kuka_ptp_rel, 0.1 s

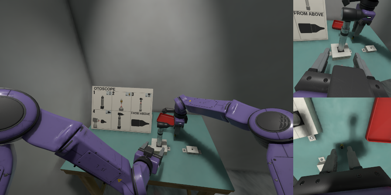R joints 115 22 43 70 105 78 -72, 614 -200 65, 1 0 -100, 99 -16 1, 30. L joints 132 6 49 132 -133 -72 154, 454 -46 128, 81 -37 -45, -42 -91 -1, 69. Torso joints 678. Camera 139 -2 615, 84 -2 -54, -2 -100 0

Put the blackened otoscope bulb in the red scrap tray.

R: PTP_REL {A1 -0.62, A2 -0.12, A3 -0.01, A4 -0.18, A5 -0.06, A6 -0.49, A7 0.14}
R: GRIP(23.7)
